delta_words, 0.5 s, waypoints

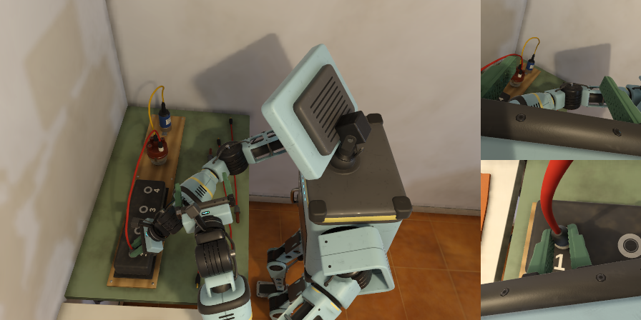R -266 1155 524, -65 74 -18, -28 -2 96, 19. L -35 733 517, -19 7 98, 96 -19 20, 110. Base. Camera 1266, 7 77 63, 100 -9 0

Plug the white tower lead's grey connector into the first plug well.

R down 20 tipright 1 close 19 L left 2 near 1 B500500500
